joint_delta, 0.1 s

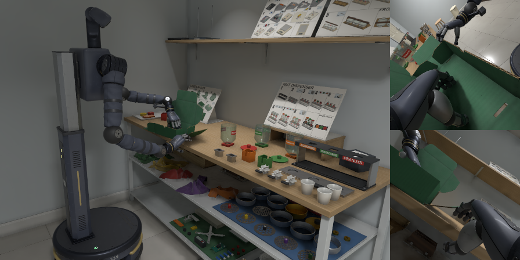R joints -15 18 -10 82 3 30 12, 489 -225 779, 82 20 -54, 53 13 84, 65, tips 15 7 124, 21 86 125, 4 89 125, -13 87 121, -26 84 111. L joints 47 12 -52 54 78 -70 -76, 561 36 797, 2 -1 -100, 11 99 0, 75, tips 16 -1 124, 21 -91 125, 4 -91 125, -12 -92 122, -27 -94 108. Torso joints 756. Base. Camera -497 -1687 1354, 57 78 -26, 81 -58 2

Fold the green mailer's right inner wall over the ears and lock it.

R511510494497502482510501t500500500i500500500m500499500r500500500l500502499 L497490499469502505477498t499497500i500500500m500500501r500500500l500500500 T499 B500500500
